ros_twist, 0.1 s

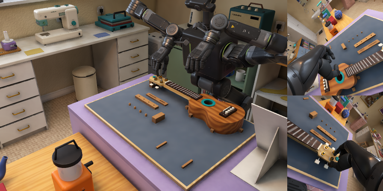R 395 -15 99, 0 -1 -100, 100 1 0, 11, tips 15 29 124, 15 66 125, 6 43 74, -10 40 66, -22 39 60. L 434 236 203, 0 -1 -100, -100 0 0, 10, tips 17 -29 106, 17 -65 108, 6 -43 74, -10 -40 66, -21 -39 59. Base. Camera 1245 870 686, -55 -66 -51, -77 64 -1

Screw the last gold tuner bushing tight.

right_twist: {linear: {x: 0.002, y: -0.002, z: -0.032}, angular: {x: 0.00, y: -0.02, z: 1.12}}
right_gripper: {position: 0.011}
right_thumb: {thumb_x: 0.000, thumb_y: 0.000, thumb_z: 0.000}
right_index: {index_x: 0.000, index_y: 0.000, index_z: 0.000}
right_middle: {middle_x: 0.000, middle_y: 0.000, middle_z: 0.000}
right_ring: {ring_x: 0.000, ring_y: 0.000, ring_z: 0.000}
right_little: {little_x: 0.000, little_y: 0.000, little_z: 0.000}
left_twist: {linear: {x: 0.000, y: 0.000, z: 0.000}, angular: {x: 0.00, y: 0.00, z: 0.00}}
left_gripper: {position: 0.010}
left_thumb: {thumb_x: 0.000, thumb_y: 0.000, thumb_z: 0.000}
left_index: {index_x: 0.000, index_y: 0.000, index_z: 0.000}
left_middle: {middle_x: 0.000, middle_y: 0.000, middle_z: 0.000}
left_ring: {ring_x: 0.000, ring_y: 0.000, ring_z: 0.000}
left_little: {little_x: 0.000, little_y: 0.000, little_z: 0.000}
cmd_vel: {linear: {x: 0.000, y: 0.000}, angular: {z: 0.00}}
